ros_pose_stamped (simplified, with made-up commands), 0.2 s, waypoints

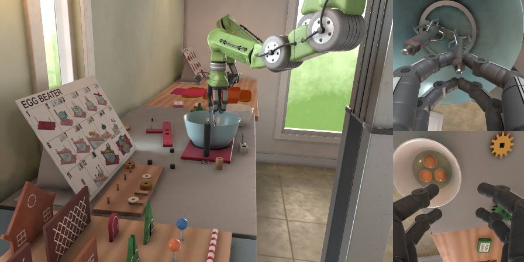R 392 -434 1007, 0 0 -100, 98 -18 0, 46, tips 19 -31 146, 18 31 146, -18 31 147, -18 -31 147. L 394 -151 954, -1 0 -100, 40 -92 0, 7, tips 18 11 146, 18 -12 146, -18 -5 145, -18 4 145. Base. Camera 283 1093 1269, 14 -94 -31, -99 -16 3
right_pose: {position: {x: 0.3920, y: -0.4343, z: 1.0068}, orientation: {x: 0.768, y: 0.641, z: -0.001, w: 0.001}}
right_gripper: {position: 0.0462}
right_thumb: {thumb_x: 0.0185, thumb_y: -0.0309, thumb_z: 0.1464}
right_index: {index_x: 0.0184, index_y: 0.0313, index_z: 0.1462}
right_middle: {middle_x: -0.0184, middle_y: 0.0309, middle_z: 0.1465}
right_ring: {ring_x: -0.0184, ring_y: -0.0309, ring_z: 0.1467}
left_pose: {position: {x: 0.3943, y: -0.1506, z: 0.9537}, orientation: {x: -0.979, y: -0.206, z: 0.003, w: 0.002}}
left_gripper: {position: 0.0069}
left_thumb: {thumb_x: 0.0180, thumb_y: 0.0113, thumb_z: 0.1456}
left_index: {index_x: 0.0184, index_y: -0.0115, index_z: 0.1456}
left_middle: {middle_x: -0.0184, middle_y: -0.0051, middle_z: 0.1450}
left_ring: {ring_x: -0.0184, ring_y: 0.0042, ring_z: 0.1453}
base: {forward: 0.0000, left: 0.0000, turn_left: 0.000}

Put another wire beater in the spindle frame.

right_pose: {position: {x: 0.3919, y: -0.4343, z: 1.0068}, orientation: {x: 0.768, y: 0.641, z: -0.001, w: 0.002}}
right_thumb: {thumb_x: 0.0185, thumb_y: -0.0308, thumb_z: 0.1464}
right_index: {index_x: 0.0184, index_y: 0.0314, index_z: 0.1461}
right_middle: {middle_x: -0.0184, middle_y: 0.0310, middle_z: 0.1464}
right_ring: {ring_x: -0.0184, ring_y: -0.0307, ring_z: 0.1467}
left_pose: {position: {x: 0.3946, y: -0.1509, z: 0.9529}, orientation: {x: -0.979, y: -0.206, z: 0.003, w: 0.002}}
left_gripper: {position: 0.0000}
left_thumb: {thumb_x: 0.0180, thumb_y: 0.0084, thumb_z: 0.1441}
left_index: {index_x: 0.0184, index_y: -0.0066, index_z: 0.1436}
left_middle: {middle_x: -0.0184, middle_y: -0.0001, middle_z: 0.1425}
left_ring: {ring_x: -0.0184, ring_y: -0.0008, ring_z: 0.1428}
